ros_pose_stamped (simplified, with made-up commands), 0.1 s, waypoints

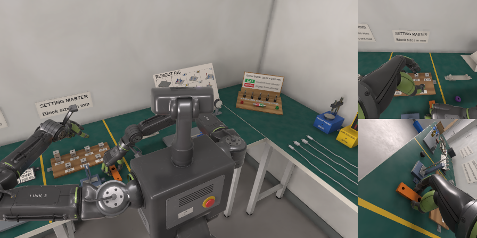R 400 139 17, 17 1 -98, -1 100 1, 23, tips 15 27 124, 24 65 126, 6 65 125, -10 40 64, -21 39 57. L 498 223 204, 16 -62 -77, -97 -25 -1, 40, tips 15 -19 124, 23 -74 125, 6 -74 125, -10 -40 66, -21 -39 60. Base. Camera -451 290 882, 71 -41 -57, -48 -87 2
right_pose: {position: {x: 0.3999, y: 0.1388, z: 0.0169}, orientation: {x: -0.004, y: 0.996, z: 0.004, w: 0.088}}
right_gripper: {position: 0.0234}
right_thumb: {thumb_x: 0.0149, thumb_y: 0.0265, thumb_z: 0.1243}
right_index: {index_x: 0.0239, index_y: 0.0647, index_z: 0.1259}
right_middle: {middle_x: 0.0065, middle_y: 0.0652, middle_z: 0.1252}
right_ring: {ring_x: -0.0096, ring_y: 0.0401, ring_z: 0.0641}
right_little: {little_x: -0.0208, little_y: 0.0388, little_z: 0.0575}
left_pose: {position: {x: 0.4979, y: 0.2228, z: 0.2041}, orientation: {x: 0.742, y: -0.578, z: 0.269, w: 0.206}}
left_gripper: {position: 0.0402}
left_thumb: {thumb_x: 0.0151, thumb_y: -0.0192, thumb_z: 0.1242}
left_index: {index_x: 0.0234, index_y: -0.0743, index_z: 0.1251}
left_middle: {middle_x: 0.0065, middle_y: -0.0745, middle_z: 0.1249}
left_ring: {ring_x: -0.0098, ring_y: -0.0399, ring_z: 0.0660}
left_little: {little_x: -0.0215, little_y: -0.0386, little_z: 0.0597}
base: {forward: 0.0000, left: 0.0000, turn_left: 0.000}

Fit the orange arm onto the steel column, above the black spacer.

right_pose: {position: {x: 0.3998, y: 0.1365, z: 0.0356}, orientation: {x: -0.005, y: 0.996, z: 0.002, w: 0.086}}
right_gripper: {position: 0.0092}
right_thumb: {thumb_x: 0.0169, thumb_y: 0.0440, thumb_z: 0.1196}
right_index: {index_x: 0.0220, index_y: 0.0549, index_z: 0.1230}
right_middle: {middle_x: 0.0061, middle_y: 0.0576, middle_z: 0.1224}
right_ring: {ring_x: -0.0096, ring_y: 0.0401, ring_z: 0.0611}
right_little: {little_x: -0.0198, little_y: 0.0388, little_z: 0.0545}
left_pose: {position: {x: 0.4980, y: 0.2228, z: 0.2040}, orientation: {x: 0.747, y: -0.574, z: 0.266, w: 0.204}}
left_gripper: {position: 0.0406}
left_thumb: {thumb_x: 0.0147, thumb_y: -0.0187, thumb_z: 0.1242}
left_index: {index_x: 0.0243, index_y: -0.0750, index_z: 0.1256}
left_middle: {middle_x: 0.0064, middle_y: -0.0751, middle_z: 0.1250}
left_ring: {ring_x: -0.0099, ring_y: -0.0404, ring_z: 0.0657}
left_little: {little_x: -0.0210, little_y: -0.0391, little_z: 0.0593}
base: {forward: 0.0000, left: 0.0003, turn_left: 0.000}
